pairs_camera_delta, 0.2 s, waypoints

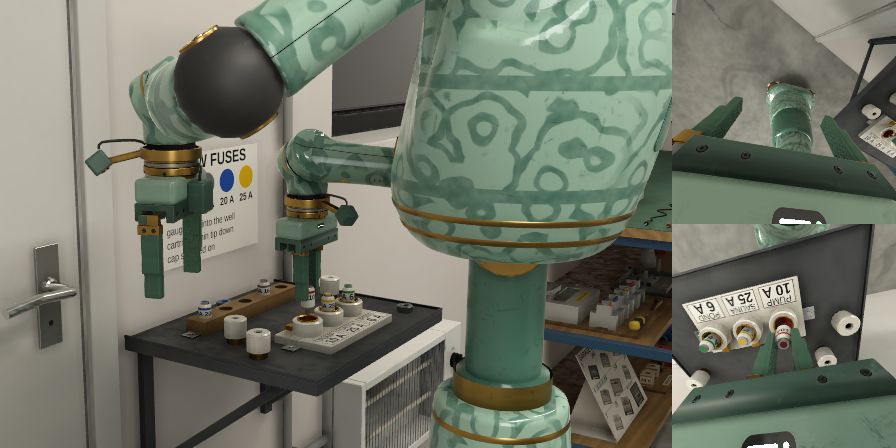R -45 104 1425, -1 98 21, -51 17 -85, 20. L -191 60 1073, -1 98 20, 20 -19 96, 110. Base. Camera 1369, 1 -98 -20

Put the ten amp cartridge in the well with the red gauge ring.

R: position x=+0 y=+15 z=+3 rotation rx=+0.1 ry=-0.6 rz=-0.1 grip=-8 | L: position x=+0 y=+1 z=+1 | base forward=+0 left=+0 turn_left=+0.0
